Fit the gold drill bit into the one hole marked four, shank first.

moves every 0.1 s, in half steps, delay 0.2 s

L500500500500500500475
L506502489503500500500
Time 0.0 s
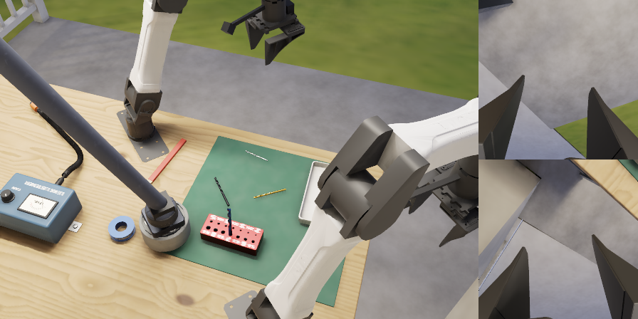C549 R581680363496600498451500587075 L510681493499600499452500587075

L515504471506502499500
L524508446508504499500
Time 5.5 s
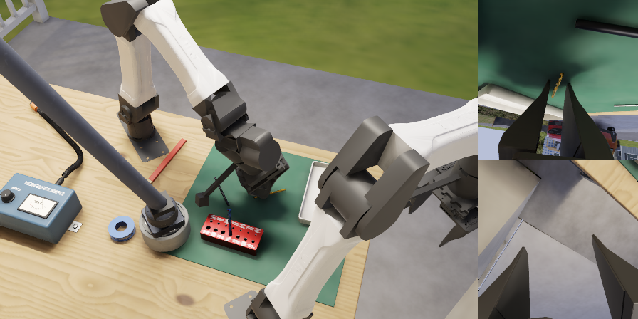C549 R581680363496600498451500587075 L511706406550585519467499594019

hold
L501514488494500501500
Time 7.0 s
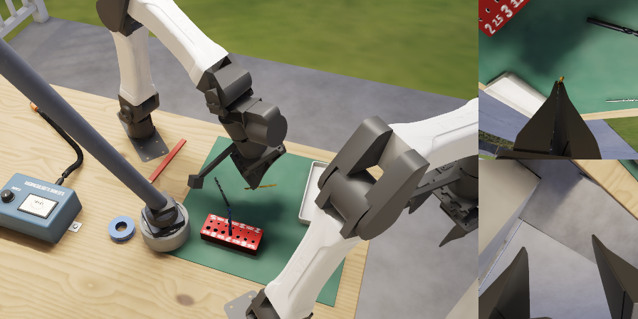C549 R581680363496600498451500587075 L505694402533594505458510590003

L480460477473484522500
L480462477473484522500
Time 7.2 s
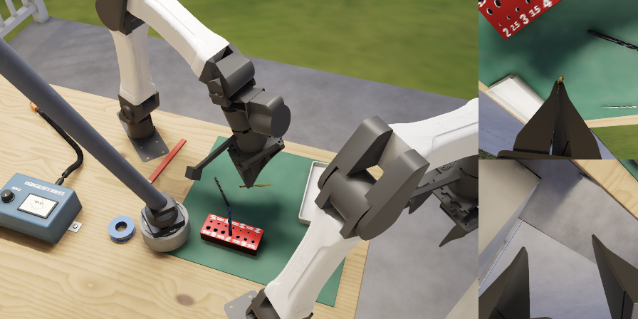C549 R581680363496600498451500587075 L502690400524597498452514587003

L480464477473482522500
L482466478474482523500
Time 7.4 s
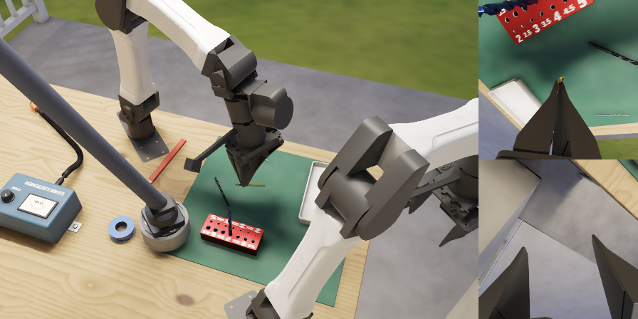C549 R581680363496600498451500587075 L500686398517598490447517583003

L484470478474484523500
L484472478474484523500
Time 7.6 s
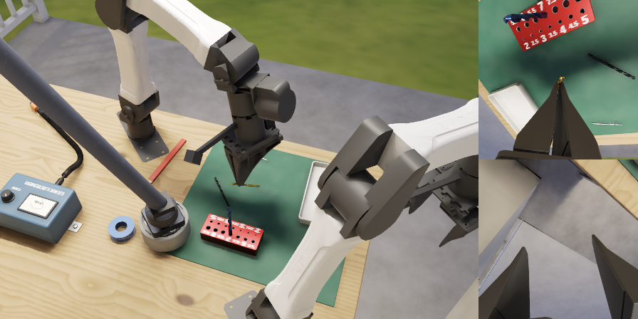C549 R581680363496600498451500587075 L498683395509598482440520578003

L486478479474482523500
L486484479476482524500
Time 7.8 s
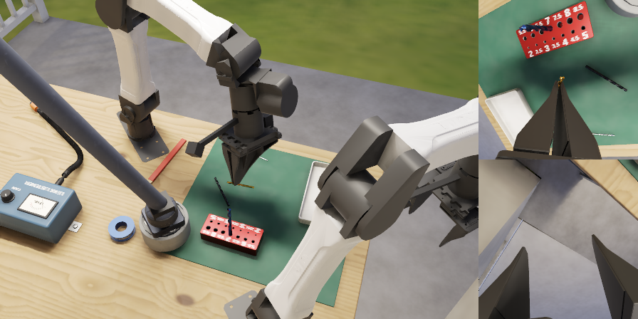C549 R581680363496600498451500587075 L496681393502597474434521572003

L488488483476482524500
L491490483476482524500
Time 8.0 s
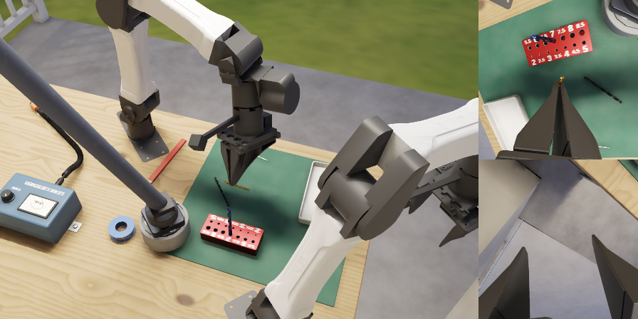C549 R581680363496600498451500587075 L494679391496594466429521567003

L492496484475482526500
L494498485475484526500
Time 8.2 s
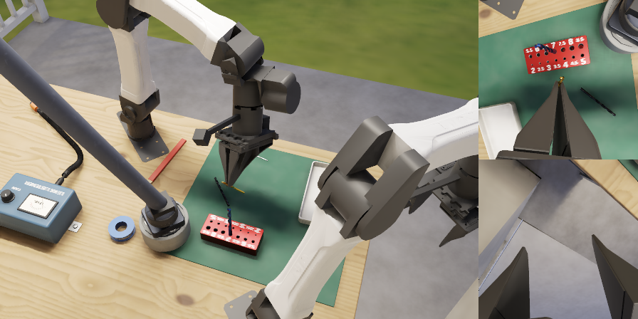C549 R581680363496600498451500587075 L493678389490590458423519561003

L497504488476484527500
L500508487476482527500
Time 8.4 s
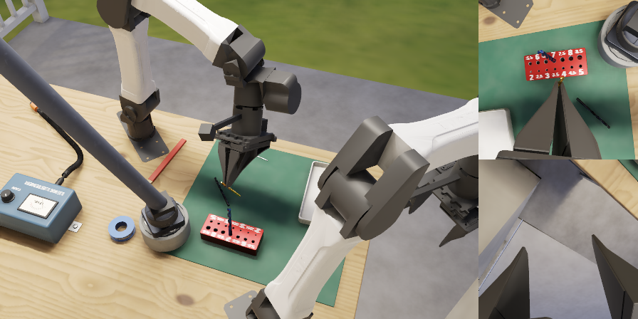C549 R581680363496600498451500587075 L492677388485585450418517554003

L501514488478482528500
L502516491479484527500
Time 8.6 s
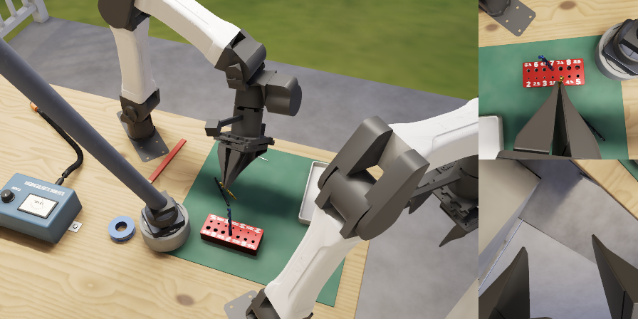C549 R581680363496600498451500587075 L492677387480579443414514549003

L503516492480486523500
L504512495484490518500
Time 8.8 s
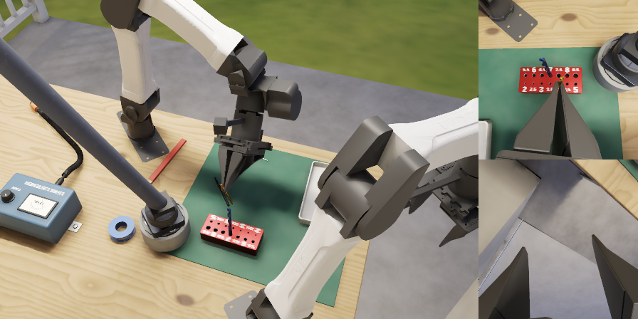C549 R581680363496600498451500587075 L491678386477573436410509543003

L505508496490492513500
L504506498494494508500
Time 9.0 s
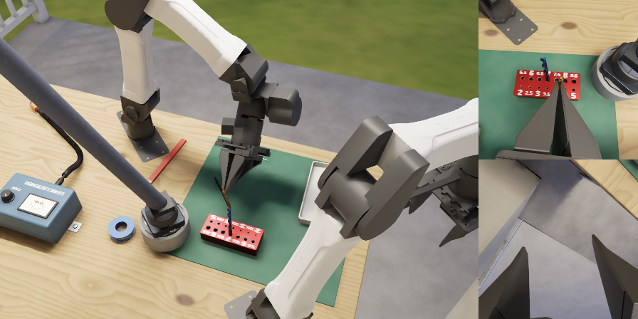C549 R581680363496600498451500587075 L492680385474566430408504538003

hold
L500504500
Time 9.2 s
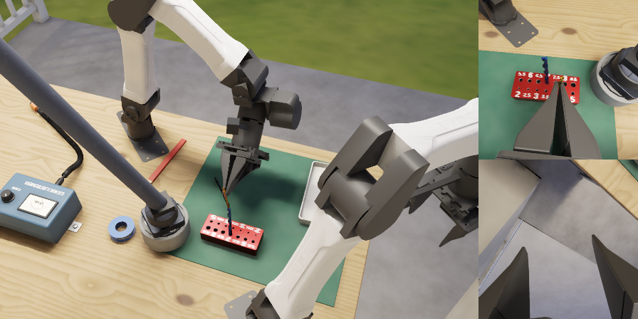C549 R581680363496600498451500587075 L492681384473562427407501536003

L500502500499500502500
L502502501
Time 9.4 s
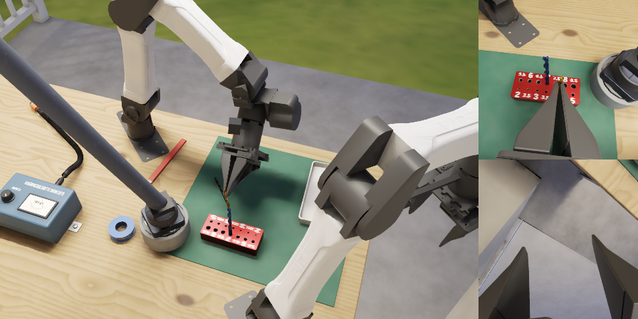C549 R581680363496600498451500587075 L492681384473561426406500534003

hold
L501502498
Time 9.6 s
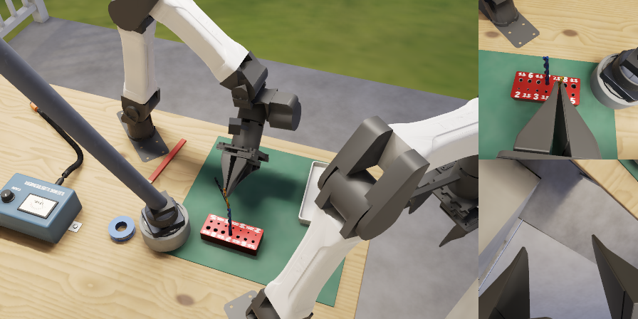C549 R581680363496600498451500587075 L492681384473561426406501534003

L496508492501500506500
L494516488503500510500
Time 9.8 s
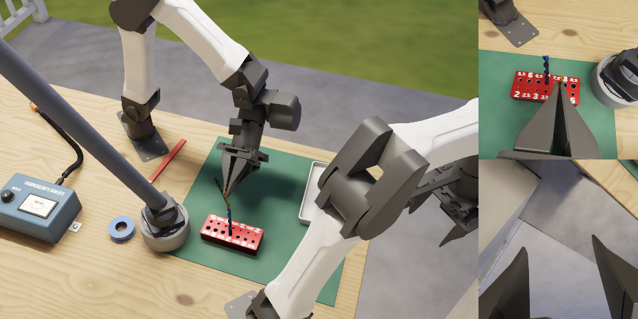C549 R581680363496600498451500587075 L492681384473561426406500535003

L493520487503502512500
L493520489503502512500
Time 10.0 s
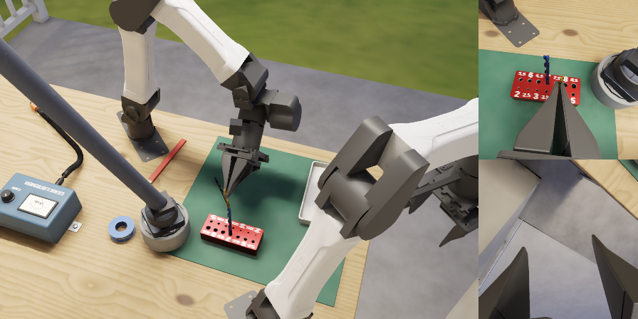C549 R581680363496600498451500587075 L492682384472561426406499535003

L497518490503500510500
L501516493501500508500
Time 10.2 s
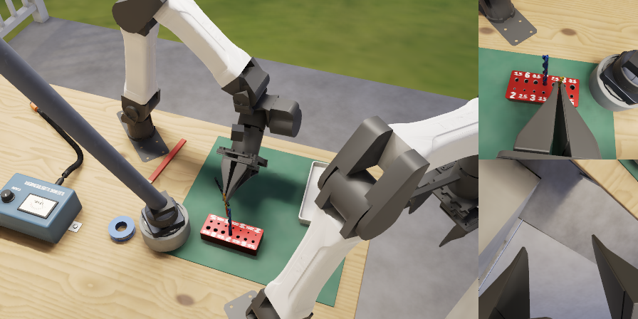C549 R581680363496600498451500587075 L491684383469561427406495535003

L501514496
L500512497
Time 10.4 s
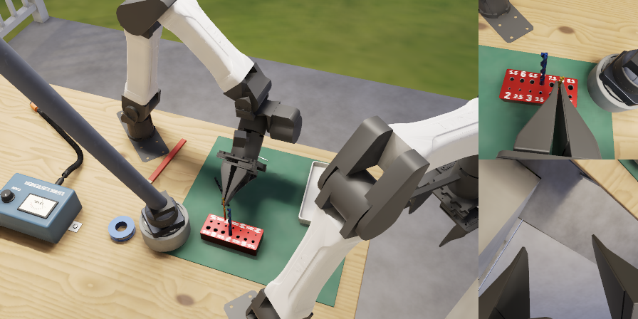C549 R581680363496600498451500587075 L491686382467561428407491535003

L500510497
L498508499
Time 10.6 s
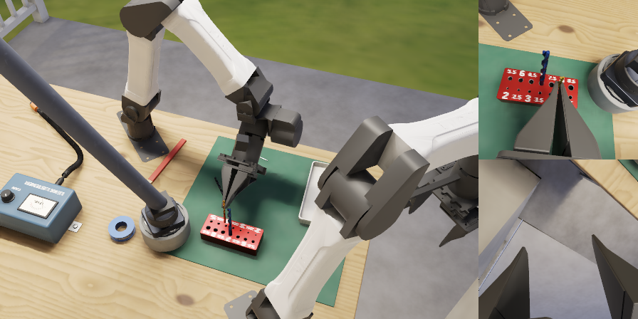C549 R581680363496600498451500587075 L491687382466560428407489535003

L496510499500500503500
L496512499503500502500
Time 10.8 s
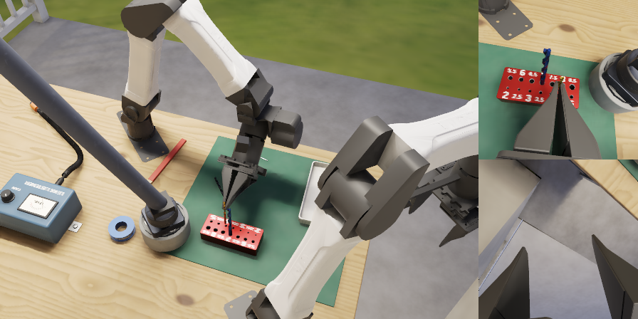C549 R581680363496600498451500587075 L491688382466560428407490535003

hold
L496512502
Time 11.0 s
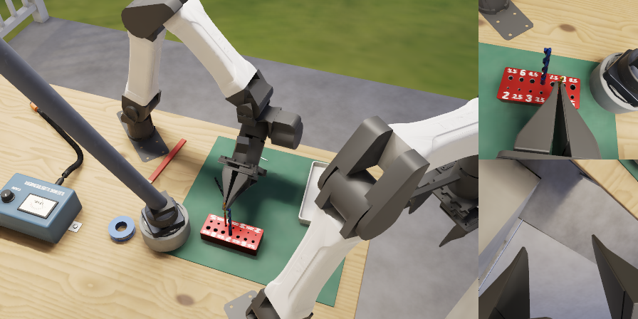C549 R581680363496600498451500587075 L491688381466560428407490535003

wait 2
L502510501502500501500
L504508501503500500500
L501508498
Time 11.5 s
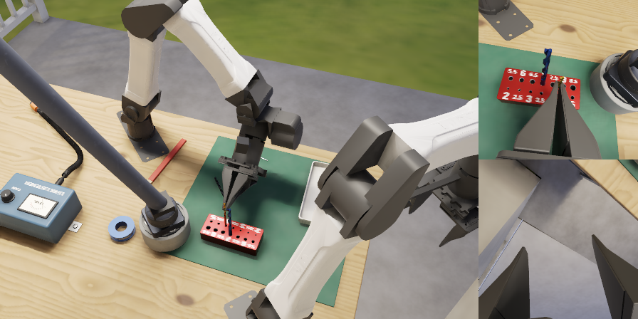C549 R581680363496600498451500587075 L491688381466560427407490535003

L500510497
L497512498
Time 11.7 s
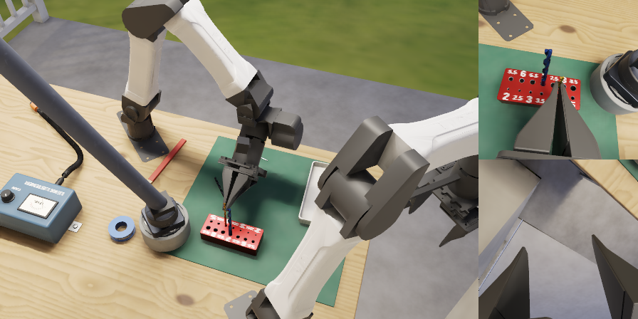C549 R581680363496600498451500587075 L491688381466560427407490535003

L497512498
L496510499
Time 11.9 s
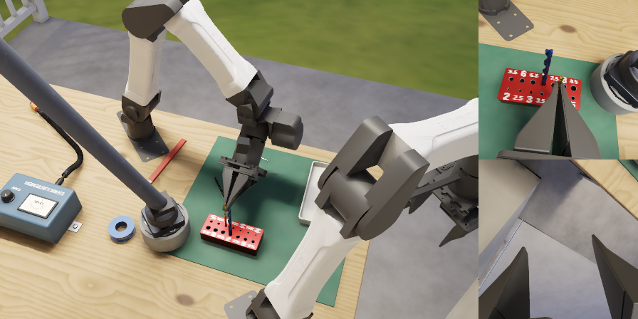C549 R581680363496600498451500587075 L491688381466560427407490535003

L496510499504502501500
L498514503507502501500
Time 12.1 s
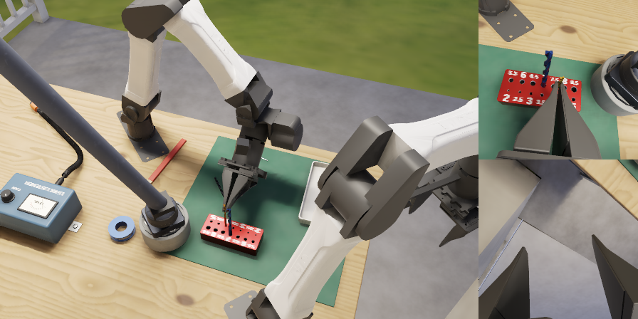C549 R581680363496600498451500587075 L491689380467560427407490535003

L498516509
hold
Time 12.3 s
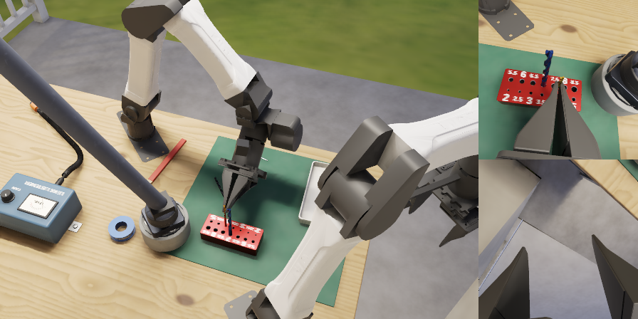C549 R581680363496600498451500587075 L491689380466561428407490535003

L495514506506500502500
hold
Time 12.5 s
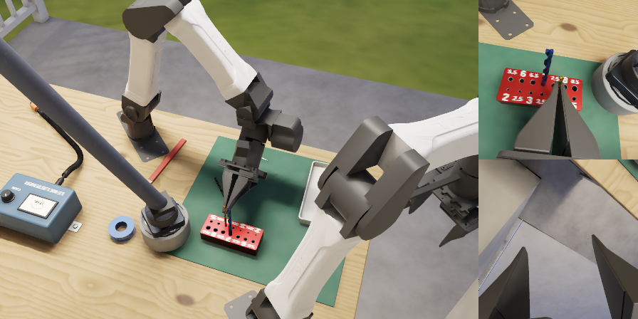C549 R581680363496600498451500587075 L491690381467561428407490535003

hold
L495524506509500502500
L495534506512502501500
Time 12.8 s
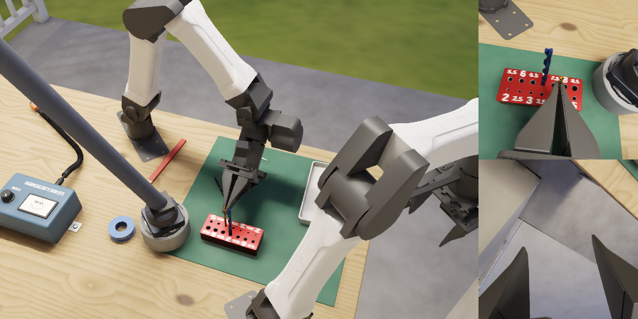C549 R581680363496600498451500587075 L491690381467561428407491535003

L497536508512500501500
L495534509
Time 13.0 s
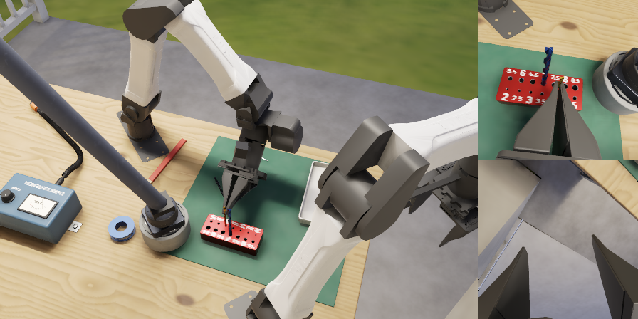C549 R581680363496600498451500587075 L491691380467562429407491536003

L496534512
L494534511
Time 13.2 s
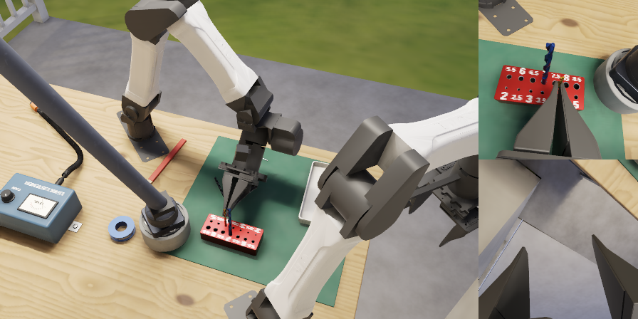C549 R581680363496600498451500587075 L491692380466562429407490535003

L493534512509500505500
L493530512508500503500
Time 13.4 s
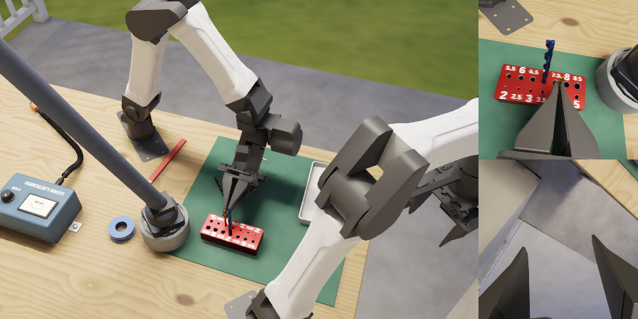C549 R581680363496600498451500587075 L491693381467562428407491535003

L494520508506502502500
L495512504506502502500
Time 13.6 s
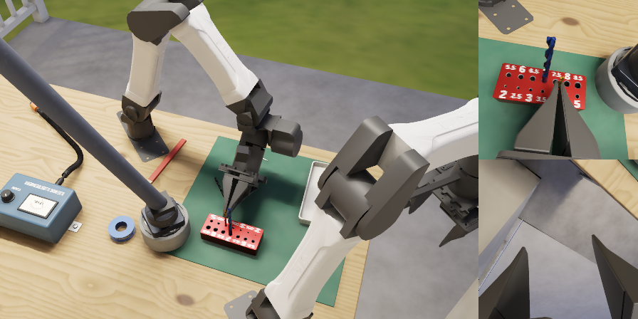C549 R581680363496600498451500587075 L491694381467560428407491535003

L496510505506500502500
hold
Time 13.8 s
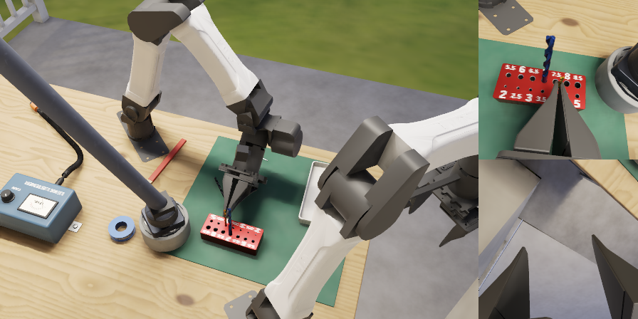C549 R581680363496600498451500587075 L491693381466560427407491536003

hold
L499506502502500501511
L500500500500500500500
L500496503
L503490510
L507478518
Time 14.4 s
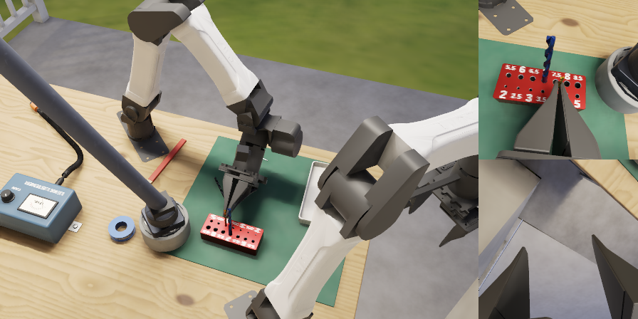C549 R581680363496600498451500587075 L491693381466560427407491536003

L512466530
L521450539
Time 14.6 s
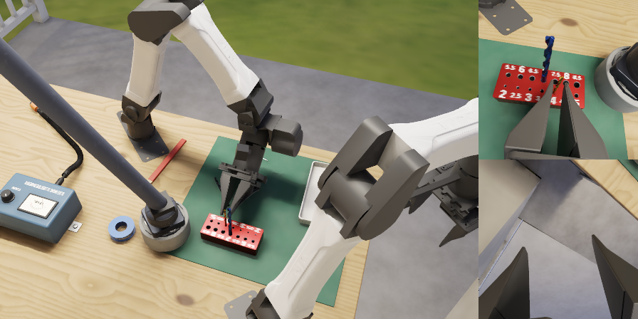C549 R581680363496600498451500587075 L491693382466560427407490536014

L523442546
L521444542
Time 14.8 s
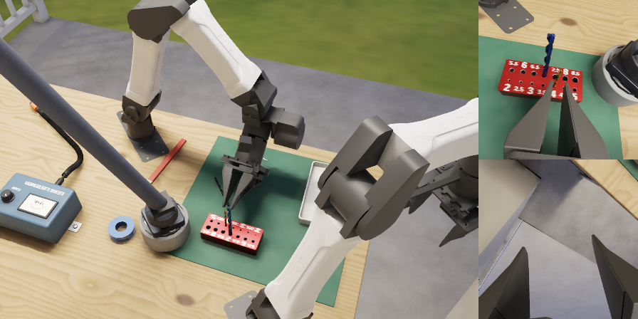C549 R581680363496600498451500587075 L493689385466560427407490535014

L516454535
L512468524
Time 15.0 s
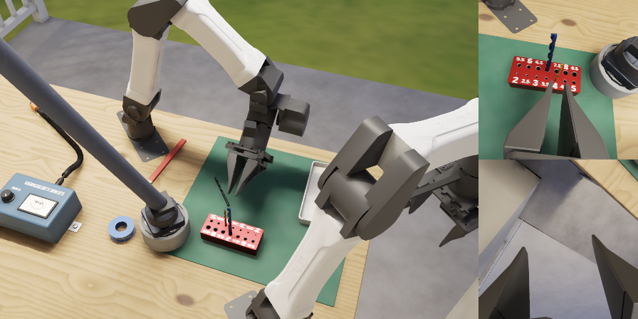C549 R581680363496600498451500587075 L495683389466560427407490535014

L508476516
L505484509
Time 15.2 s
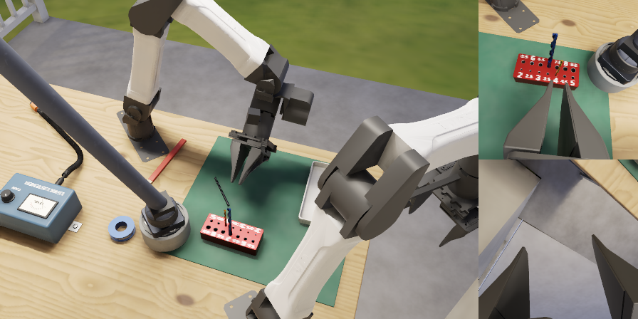C549 R581680363496600498451500587075 L497680393466560427407490535014

hold
hold
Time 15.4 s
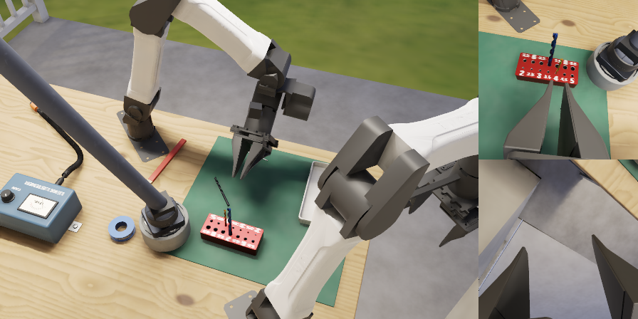C549 R581680363496600498451500587075 L497678394466560427407490535014

hold
hold
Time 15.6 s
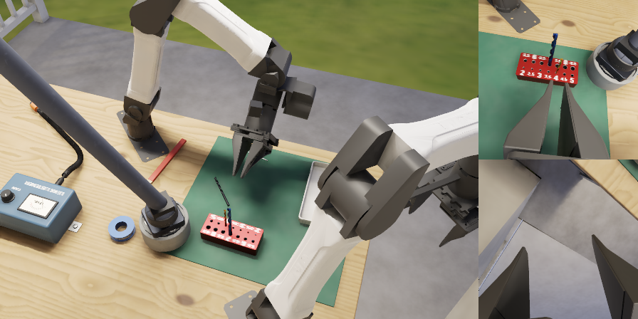C549 R581680363496600498451500587075 L497678394466560427407490535014

hold
hold
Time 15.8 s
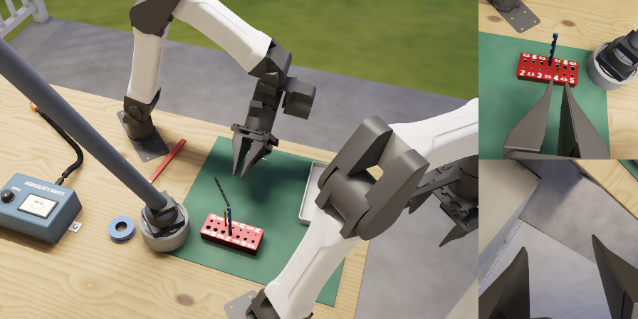C549 R581680363496600498451500587075 L497678394466560427407490535014

hold
hold
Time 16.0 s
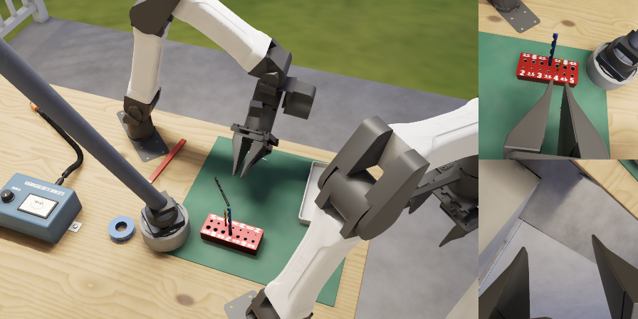C549 R581680363496600498451500587075 L497678394466560427407490535014

hold
hold
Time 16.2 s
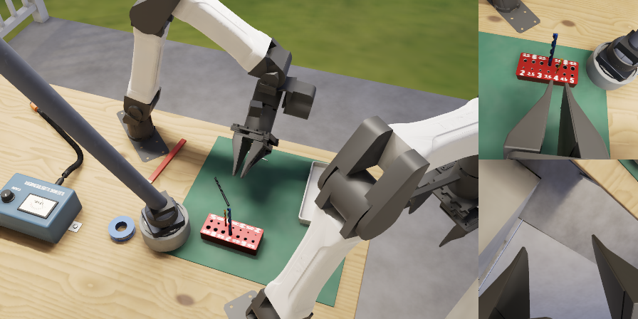C549 R581680363496600498451500587075 L497678394466560427407490535014

done
